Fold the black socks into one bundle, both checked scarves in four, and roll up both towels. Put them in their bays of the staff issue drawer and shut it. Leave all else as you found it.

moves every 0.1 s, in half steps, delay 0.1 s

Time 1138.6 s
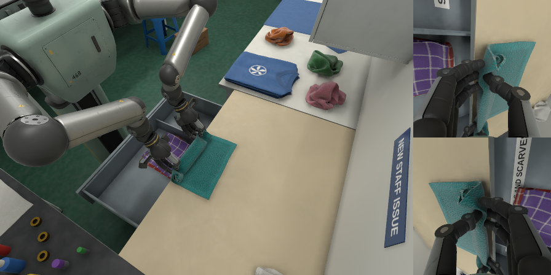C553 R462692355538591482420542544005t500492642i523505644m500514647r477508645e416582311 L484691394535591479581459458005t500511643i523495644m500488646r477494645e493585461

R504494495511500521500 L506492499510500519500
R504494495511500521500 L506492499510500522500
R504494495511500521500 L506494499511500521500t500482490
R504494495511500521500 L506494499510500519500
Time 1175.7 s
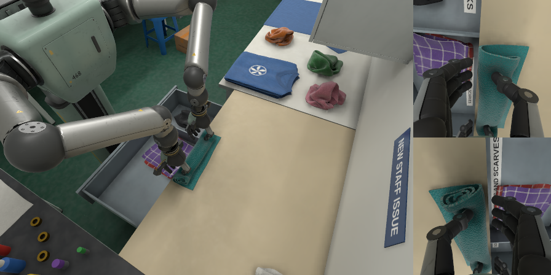C553 R465693355501600503412499547031t500476645i523525646m500524647r477524646e415585310 L486693394498600498588501453031t500525645i523476647m500476646r477475647e492584460

R479506511t500502499e499500498 L478508514t500497500
R479506511 L478508514
R478504510t500502500 L480506513
R476506510t500502500 L480506513t500498500
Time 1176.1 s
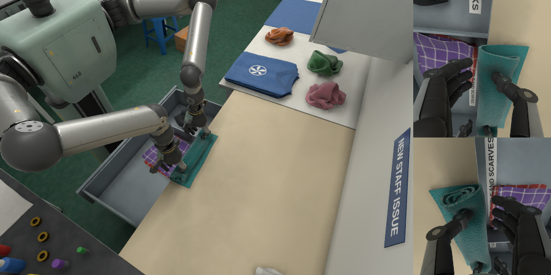C553 R461693357501600503412499547031t500476645i523525646m500524647r477524646e415584309 L483693396498600498588501453031t500525645i523476647m500476646r477475647e493584461

R480506509t500502500 L480508513
R486506508t500502500 L485508510
hold
hold
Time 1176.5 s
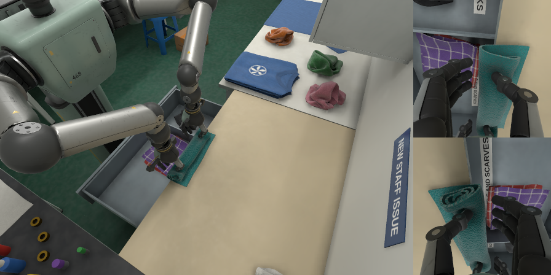C553 R459693358501600503412499547032t500475645i523525646m500524647r477524646e414584309 L480693397498600498588501453032t500525645i523476647m500476646r477475647e493584462

Rt500502500
R492506502500500500500 L496508505501500502500t500498500
R493506504496500493500 L494508506497500495500
R491508505492500486500t500501500r500501500 L492510506492500486500t500499500
